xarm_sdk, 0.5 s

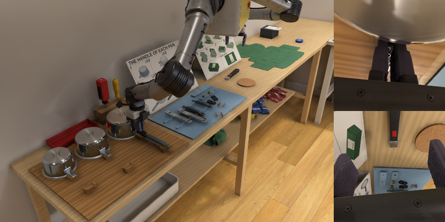R 29 -464 182, 1 14 -99, -100 6 0, 94. L 282 417 58, 0 0 -100, -34 -94 0, 8. Base. Camera -321 1497 865, 34 -79 -51, -93 -37 -4
right.set_servo_cartesian([28.8, -464.3, 182.3, -179.9, 7.9, -93.3])
right.set_gripper_position(850)
left.set_servo_cartesian([281.9, 417.2, 58.1, 179.9, 0.1, -19.7])
left.set_gripper_position(72)
base.move(0.0, 0.0, 0.0)

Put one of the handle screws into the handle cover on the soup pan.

right.set_servo_cartesian([28.8, -464.4, 182.3, -179.9, 7.9, -93.3])
left.set_servo_cartesian([281.8, 417.3, 55.3, 179.9, 0.1, -19.7])
left.set_gripper_position(210)
